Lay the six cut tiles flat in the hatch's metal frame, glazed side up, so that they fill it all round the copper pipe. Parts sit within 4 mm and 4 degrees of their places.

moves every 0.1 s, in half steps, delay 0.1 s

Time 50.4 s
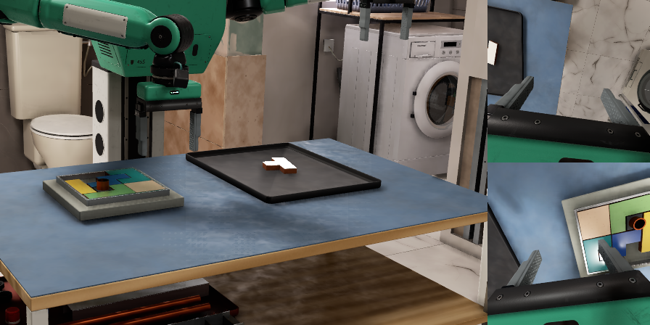C515 R475597625501600499411500454093e387530654 L584551723500600499586500551110e598516813

R586498595502512499500
R586504595500510500500
R587506592500510500500
R587508592502512499500e586500511
R584512591502510499500
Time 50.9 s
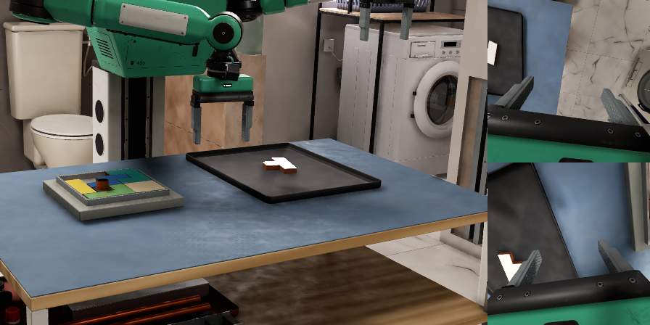C515 R499598650501600500407501464093e408529655 L584551723500600499586500551110e598516813

R584518591500510500500
R579526587500508500500
R573534577501506497500
R555538560501504497500
R533540538
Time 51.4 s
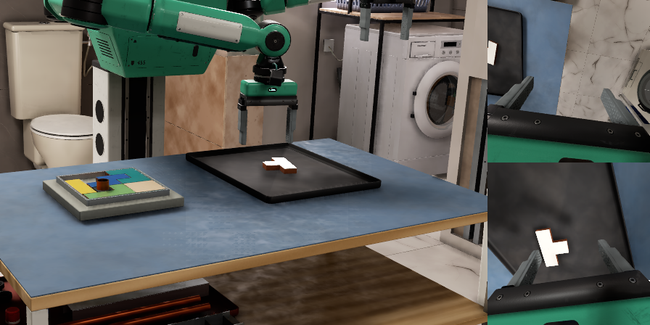C515 R521605672501600500404501471093e429534661 L584551723500600499586500551110e598516813

R514530519500502500500
R502516508
hold
hold
hold
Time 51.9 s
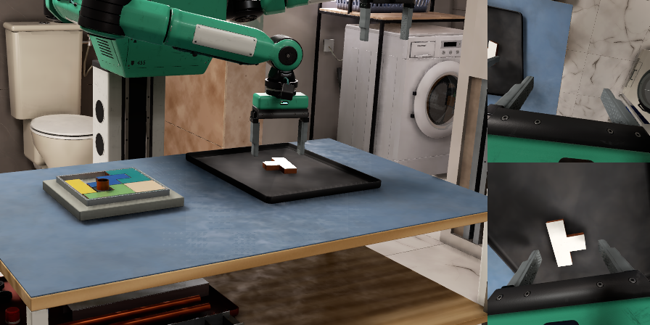C515 R524611676501600500404501472093e432536662 L584551723500600499586500551110e598516813

hold
hold
R496498498
hold
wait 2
R498510501500500500477
